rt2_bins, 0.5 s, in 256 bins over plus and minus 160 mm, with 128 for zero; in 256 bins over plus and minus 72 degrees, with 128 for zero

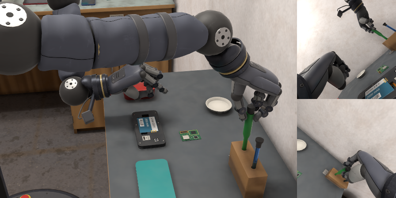R 666 -227 1034, 2 1 -100, 95 31 2, 7, tips 15 33 124, 24 53 126, 6 56 125, -10 43 56, -22 42 51. L 485 -37 961, 84 25 -49, -51 3 -86, 0, tips 21 -44 80, 18 -48 125, 6 -43 74, -10 -40 67, -22 -39 60. Base. Camera 509 -868 1489, -6 83 -56, 100 7 -1

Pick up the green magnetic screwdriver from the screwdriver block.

0 128 128 123 128 128 128 255 128 128 128 128 128 128 128 128 128 128 128 128 128 128 128 128 128 128 128 128 128 255 128 128 128 128 128 128 128 128 128 128 128 128 128 128 128 128 128 128
